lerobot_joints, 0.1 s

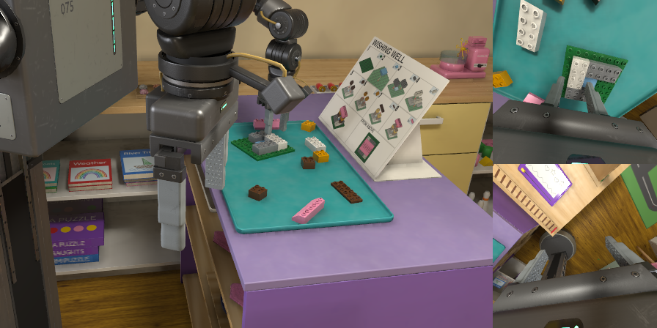R joints 145 45 -133 114 -76 33 150, 450 -367 1151, 0 0 -100, 0 -100 0, 110. L joints 90 83 -115 103 -68 -6 -111, 343 584 840, -3 3 -100, -65 -76 0, 40. Torso joints 751. Base. Camera 610 -820 1437, -21 87 -45, 96 26 5
{"right_j1.pos": 144.7, "right_j2.pos": 44.9, "right_j3.pos": -132.7, "right_j4.pos": 114.5, "right_j5.pos": -75.6, "right_j6.pos": 32.7, "right_j7.pos": 149.5, "right_grip.pos": 100, "left_j1.pos": 90.3, "left_j2.pos": 82.6, "left_j3.pos": -115.2, "left_j4.pos": 102.8, "left_j5.pos": -67.7, "left_j6.pos": -6.2, "left_j7.pos": -111.0, "left_grip.pos": 36, "t1.pos": 751.3, "forward.pos": 0.0, "left.pos": 0.0, "turn_left.pos": 0.0}

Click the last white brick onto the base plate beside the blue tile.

{"right_j1.pos": 144.5, "right_j2.pos": 44.8, "right_j3.pos": -132.7, "right_j4.pos": 114.2, "right_j5.pos": -75.5, "right_j6.pos": 32.6, "right_j7.pos": 149.5, "right_grip.pos": 100, "left_j1.pos": 92.5, "left_j2.pos": 79.5, "left_j3.pos": -112.8, "left_j4.pos": 97.8, "left_j5.pos": -71.2, "left_j6.pos": -2.8, "left_j7.pos": -115.9, "left_grip.pos": 41, "t1.pos": 751.3, "forward.pos": 0.0, "left.pos": 0.0, "turn_left.pos": 0.0}
